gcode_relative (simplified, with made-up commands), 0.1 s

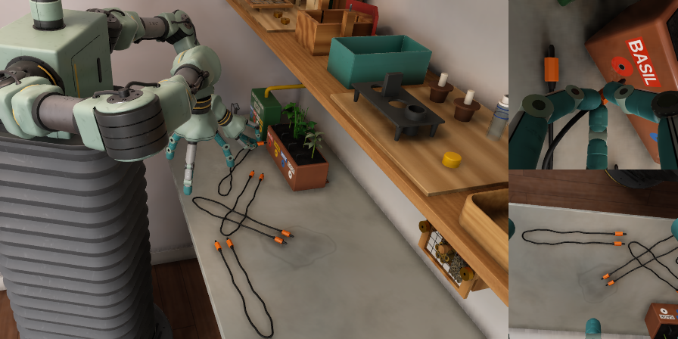R 386 -122 1150, 0 0 -100, 0 100 0, 142, tips 0 -82 147, 71 41 147, -71 41 147. L 461 520 853, 66 30 -69, 63 29 72, 8, tips 0 19 146, 4 1 141, -13 -1 145. Base. Camera 582 -1016 1765, -6 83 -56, 99 12 7

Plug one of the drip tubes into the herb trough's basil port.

T2 G91 G1 X0.0 Y0.0 Z0.0 A0.0 B0.0 C0.0 S7.4
